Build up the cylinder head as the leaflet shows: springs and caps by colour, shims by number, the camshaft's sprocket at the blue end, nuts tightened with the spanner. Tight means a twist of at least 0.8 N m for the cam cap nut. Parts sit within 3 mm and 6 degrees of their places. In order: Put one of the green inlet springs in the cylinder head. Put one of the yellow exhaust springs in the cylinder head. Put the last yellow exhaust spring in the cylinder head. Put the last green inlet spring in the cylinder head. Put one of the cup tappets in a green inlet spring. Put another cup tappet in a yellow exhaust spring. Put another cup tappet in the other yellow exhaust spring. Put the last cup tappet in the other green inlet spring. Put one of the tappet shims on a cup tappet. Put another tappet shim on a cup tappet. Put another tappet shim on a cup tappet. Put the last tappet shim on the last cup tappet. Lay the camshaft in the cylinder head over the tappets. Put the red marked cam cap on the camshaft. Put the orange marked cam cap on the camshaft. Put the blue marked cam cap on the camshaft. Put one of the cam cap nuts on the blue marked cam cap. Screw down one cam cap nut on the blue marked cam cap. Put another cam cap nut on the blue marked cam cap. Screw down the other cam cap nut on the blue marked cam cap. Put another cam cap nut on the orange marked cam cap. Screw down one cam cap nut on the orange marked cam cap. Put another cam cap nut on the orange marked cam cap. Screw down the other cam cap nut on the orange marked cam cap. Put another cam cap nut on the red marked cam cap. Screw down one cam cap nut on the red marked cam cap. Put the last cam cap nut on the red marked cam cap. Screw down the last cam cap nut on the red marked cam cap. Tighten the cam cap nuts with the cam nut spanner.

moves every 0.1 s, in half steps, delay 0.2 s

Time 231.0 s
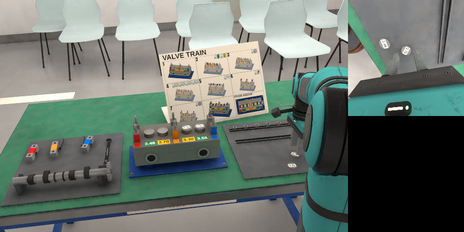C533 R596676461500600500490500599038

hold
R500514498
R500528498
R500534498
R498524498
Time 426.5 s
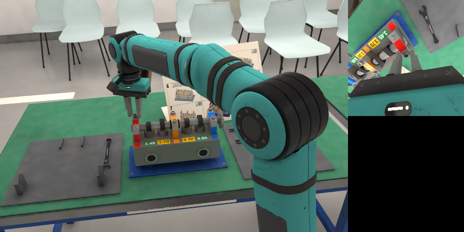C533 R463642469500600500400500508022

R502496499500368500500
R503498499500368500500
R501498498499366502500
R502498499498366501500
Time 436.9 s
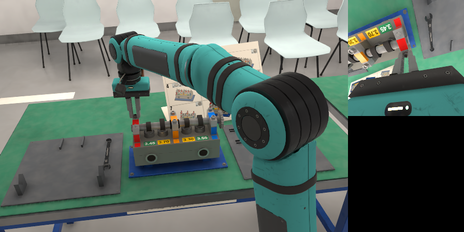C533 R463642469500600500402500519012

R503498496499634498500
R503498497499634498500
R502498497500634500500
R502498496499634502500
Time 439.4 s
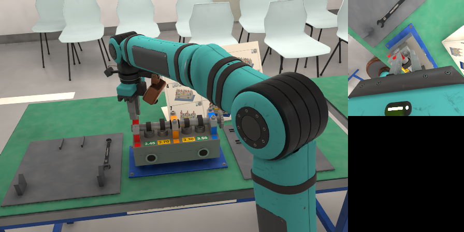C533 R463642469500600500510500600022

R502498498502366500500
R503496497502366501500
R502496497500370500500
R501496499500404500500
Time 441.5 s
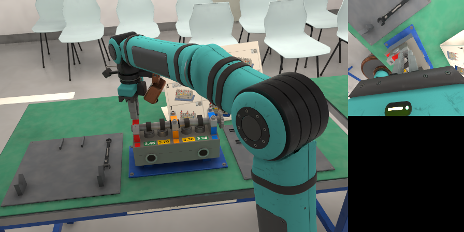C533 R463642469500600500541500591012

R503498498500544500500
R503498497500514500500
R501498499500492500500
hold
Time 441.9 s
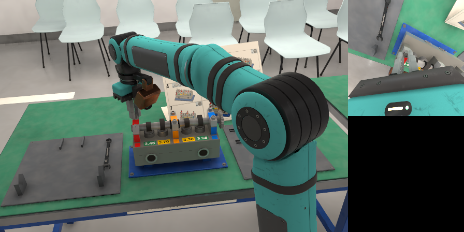C533 R463642469500600500572500569013

hold
hold
hold
R501498499500500500511
hold
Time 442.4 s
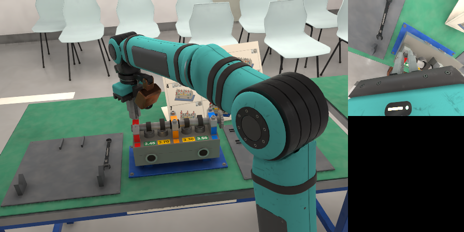C533 R463642469500600500569500572013

hold
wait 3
R507474499
R518454502499496501500
R551442510499472501500
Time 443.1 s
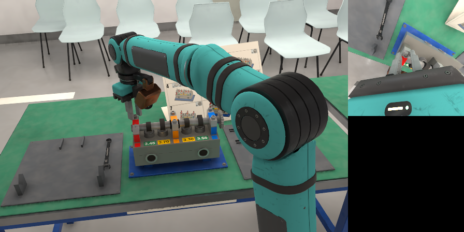C533 R463642469500600500569500572024

R584452519500444500500
R611468528501416502500
R623484529500402500503
R626498530500394500500
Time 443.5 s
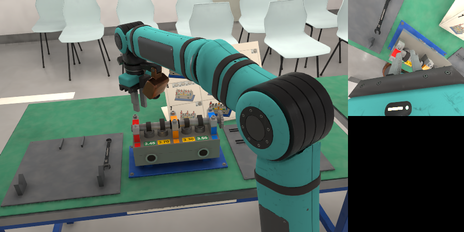C533 R473634472500600500552500585024

R626504531502392499500
R626508530502390500500
R627512531502390498500
R626514531502390498500
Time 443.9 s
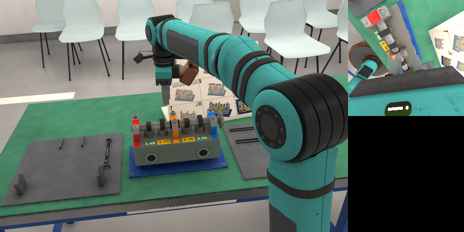C533 R495633477499600499489501599027

R625516531501390498500
R624518530501390498500
R624520530501390498500
R626522531502392499500
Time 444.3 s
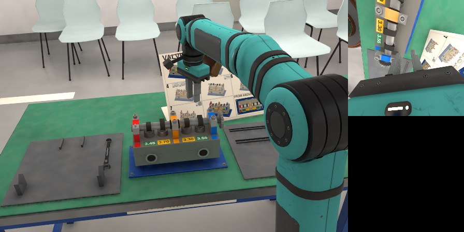C533 R517636483499600499429500570027

R625522530502392499500
R623522530502392499500
R623524531502390500500
R622526529500390498500
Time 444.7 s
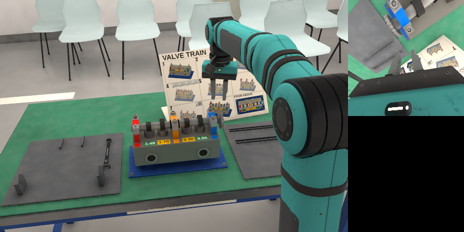C533 R539640489500600499400500509027

R621528530500390498500
R619530529501392498500
R620532531500392500500
R618534529501392498500
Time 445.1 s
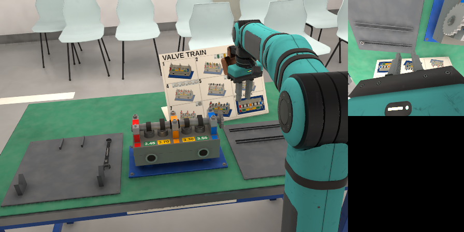C533 R561645495500600500417500444027

R617538530501390499500
R616544527502390499500
R614552527500388500500
R610562526500388498500
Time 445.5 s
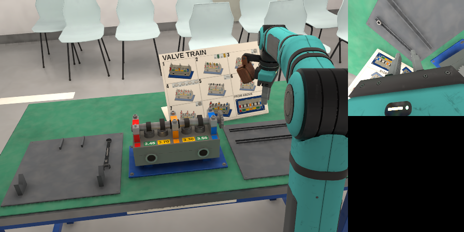C533 R582652500500600500471500404027

R595574525500390498500
R578578519500402498500
R549568512501432498500
R525550504501464498500
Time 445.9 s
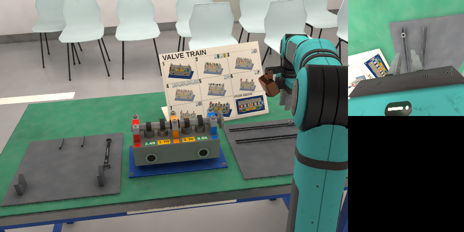C533 R601664505500600500538500408027

R507524500
hold
R498500499
hold
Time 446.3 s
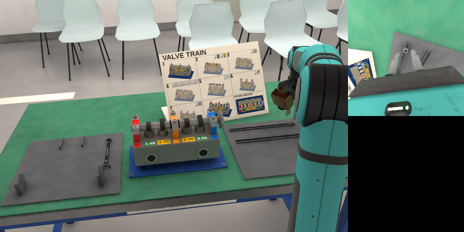C533 R606673507500600500559500419027

hold
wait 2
R496496499
hold
hold
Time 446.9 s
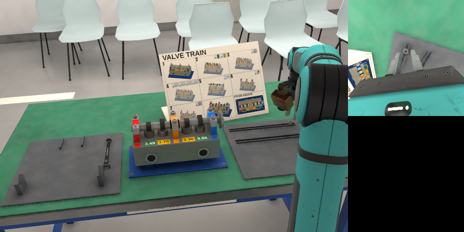C533 R606673507500600500559500419027

hold
R497516498
R497532498
R497538498
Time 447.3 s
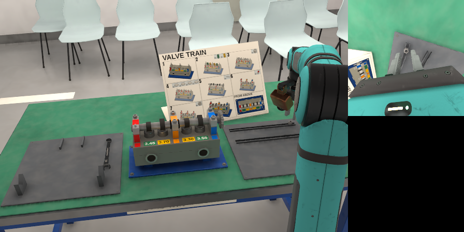C533 R606674507500600500558500419027

R498528499
R500514497
hold
hold
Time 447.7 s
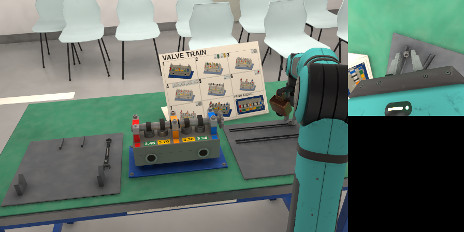C533 R606680507500600500558500419027

R498496499
hold
R498496499500500500473
hold
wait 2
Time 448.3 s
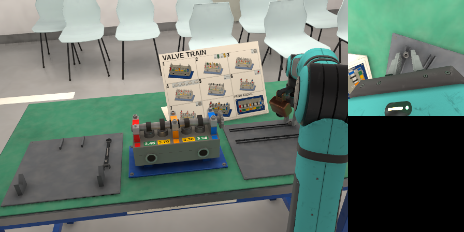C533 R606680507500600500558500419014

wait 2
R495476496
R486452495
R462422485500490500500
R436408476500480500500
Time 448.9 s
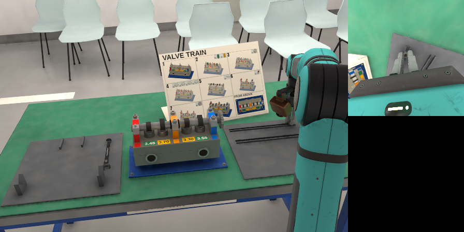C533 R605678507500600500558500419012

R406404465500470500500
R389410459500464500500
R374424455500462500500
R368432453499462501500
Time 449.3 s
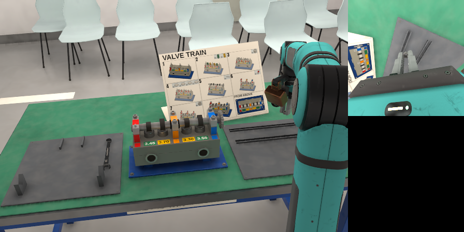C533 R593662502500600500568500427012

R366438451499462501500
R364442450498460501500
R361448448498460501500
R361452449501460502500
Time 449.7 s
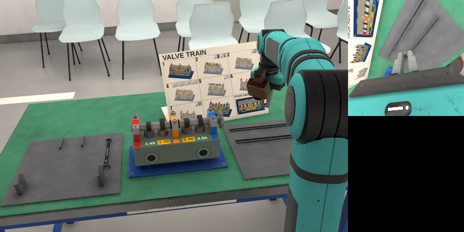C533 R570650494501600500584500445012

R360454449501462502500
R361456448499462503500
R359458448498460501500
R359462450499460503500
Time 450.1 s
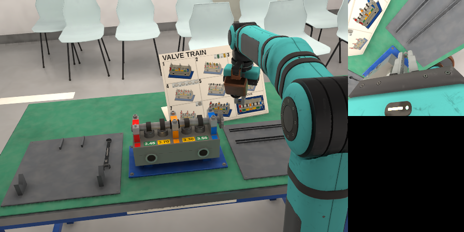C533 R545642485501600501594500467012

R358462448500460502500
R359464448500462502500
R359468448500460502500
R357472448498460502500
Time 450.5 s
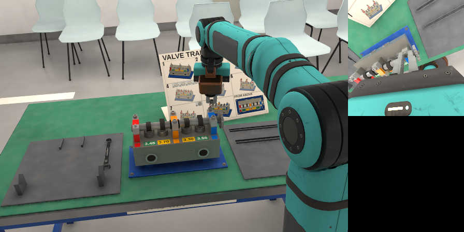C533 R520635476501600501600500491012

R356476447498460502500
R355482448498462502500
R356492447500462502500
R359504448500462502500
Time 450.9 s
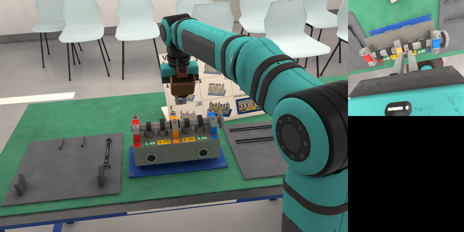C533 R494630467501600500599499516012

R375524454500464502500
R400542464499470502500
R436550476499480502500
R468542488
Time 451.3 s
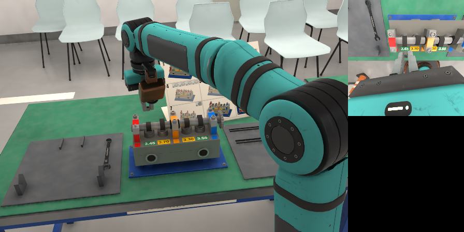C533 R470632458501600500593499538012

R489526495499496502500
hold
hold
hold
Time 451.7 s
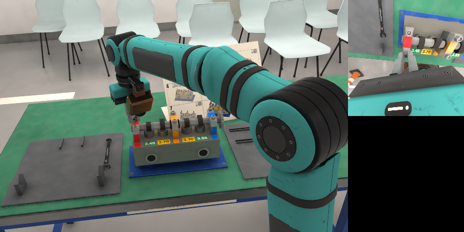C533 R464639456500600500590500544012

hold
hold
R504498497
R505498498
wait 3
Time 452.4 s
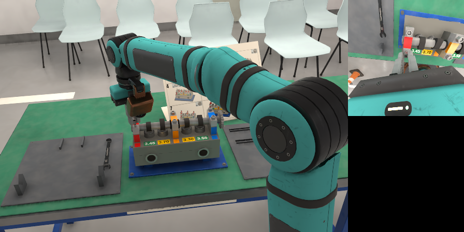C533 R464639456500600500590500544012

R504498497
R504502497
R504504497
R504506497
R503506499
R503506499
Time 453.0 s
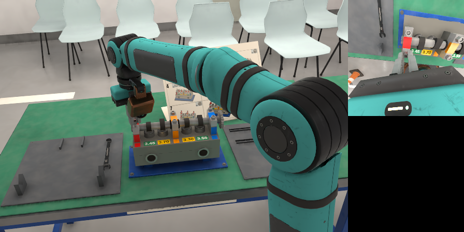C533 R464640456500600500590500544012

R501504498
R502502496501500498500
hold
R504498497
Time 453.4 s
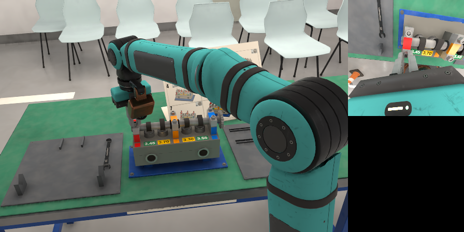C533 R464642456500600500590500544013

hold
R504498497500508500500
R504496497500544500500
R504496497500588500500
R503496499500618500500
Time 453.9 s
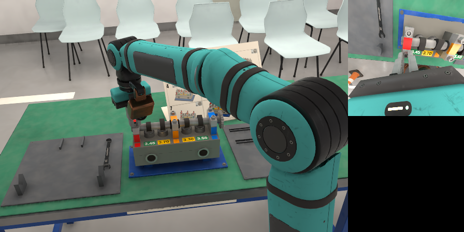C533 R464642456500600500591500541012

R504496499500630500500
R504496498500632500500
R504496497500632500500
R504496499500630500500
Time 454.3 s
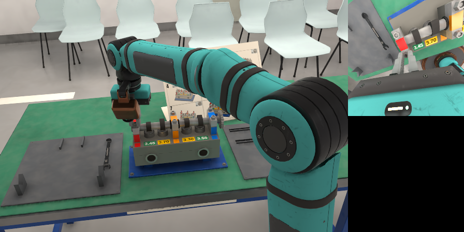C533 R464642456500600500596500472012

R503496498500630500500
R504496499500632500500
R504496498500632500500
R505496498500632500500
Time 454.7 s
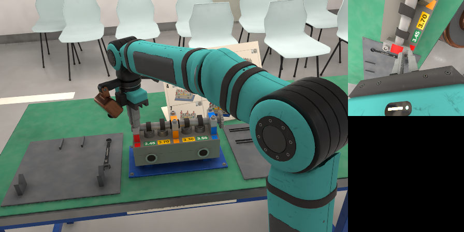C533 R464642456500600500546500411012

R505496497500630498500
R504496498500632498500
R505496497500632498500
R505496497500632500500
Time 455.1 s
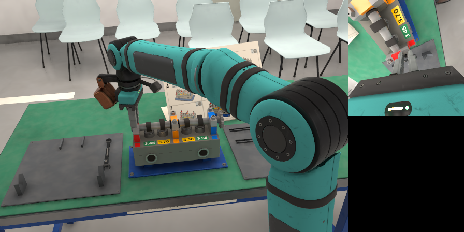C533 R464642456500600500467500406012

R505496496500630500500
R505496497500630500500
R505496496499632497500
R503496497499632497500
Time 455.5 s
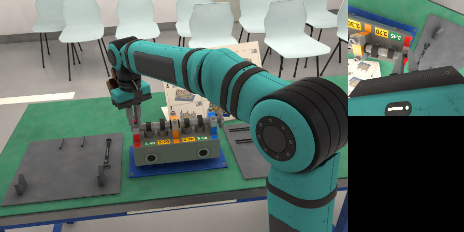C533 R464642456499600500409499460012

R504496496500632498500
R504496496500630500500
R503496497500630500500
R503496496499632498500
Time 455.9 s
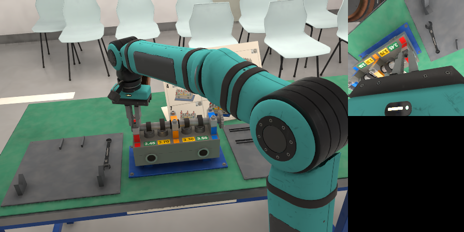C533 R464642456500600500408499539012

R503496497499632498500
R502496497498632499500
R504496497500630500500
R503496497500630500500
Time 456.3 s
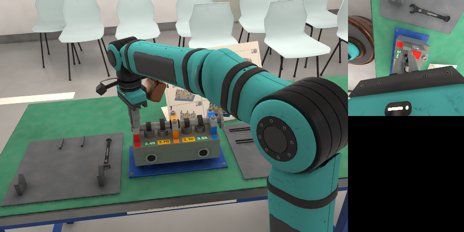C533 R464642456500600500466500594012

R504496498500630500500
R504496497498610500500
R503496497498568501500
hold
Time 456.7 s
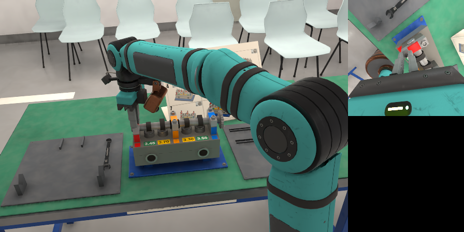C533 R464642456500600501545499589012

hold
hold
R503496498500498500510
hold
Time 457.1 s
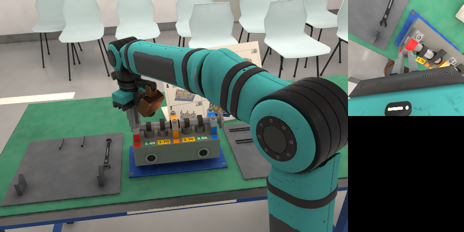C533 R464642456500600500562500579012

hold
hold
R502498499500494500500
R502496499500458500500
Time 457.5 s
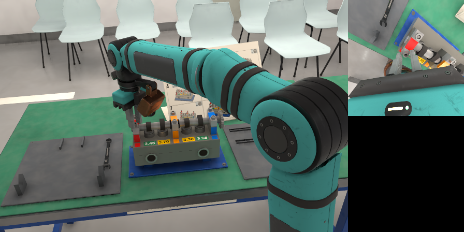C533 R464642456500600500561500579022

R502496499500414500500
R502496499500382500500
R501498497500370500500
R501498498500368500500
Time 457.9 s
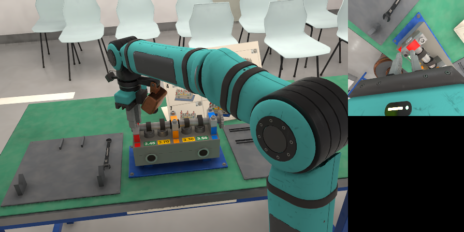C533 R464642456500600500523500597022

R502498498500368500500
R502496498502368502500
R503496497501366503500
R502496497502366501500
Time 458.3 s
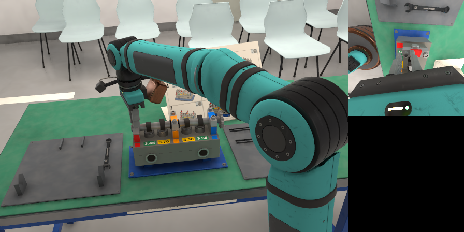C533 R464642456500600500444500583022

R503498497500368500500
R502498499500368500500
R502498499500368500500
R502496498500368500500
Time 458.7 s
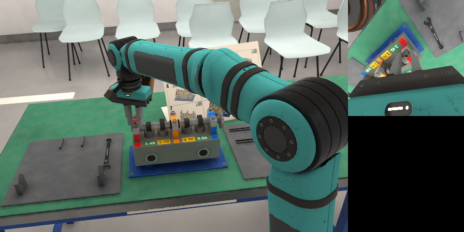C533 R464642456500600499401500514022

R502496496500368500500
R503496497499368502500
R503498499501366503500
R501498498502366501500
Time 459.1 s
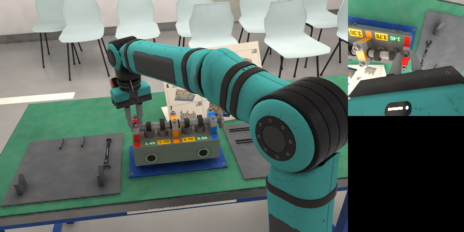C533 R464642456501600499423500437022

R502498499500368500500
R501496497500368500500
R502496499500368500500
R502496498500368500500
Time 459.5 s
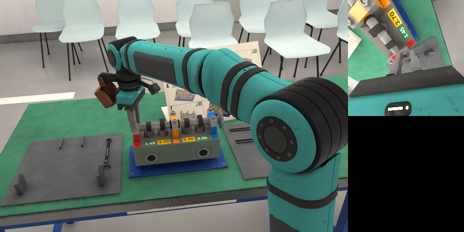C533 R464642456500600500495500400022

R502498498500368500500
R503498499500368500500
R503498499500368500500
R501496499500368500500
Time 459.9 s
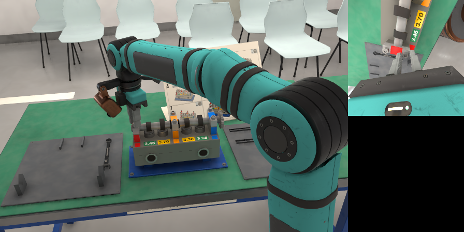C533 R464642456500600500570500429022

R501498497500400500500
R501498497500444500478
hold
hold
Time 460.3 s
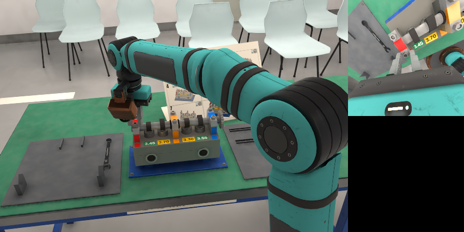C533 R464642456500600500599500485014

hold
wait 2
R504496498500546500500
R504496498500592500500
R504496497500624500500
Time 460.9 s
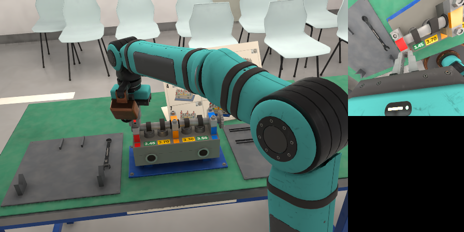C533 R464642456500600500599500486012

R504496499500630500500
R503496498500632500500
R504496499500632500500
R504496498500632500500
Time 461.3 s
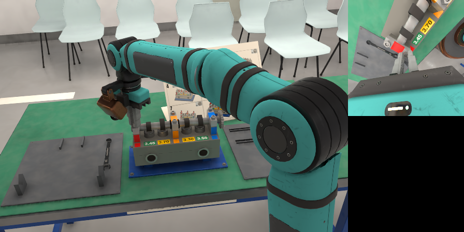C533 R464642456500600500565500424012

R505496498500632500500
R505496497500632500500
R504496498500632500500
R503496497500632500500
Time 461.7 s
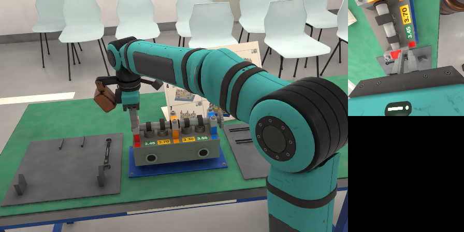C533 R464642456500600500489500401012

R505496496500632500500
R505496497500632500500
R506496497500632500500
R504496498498632499500
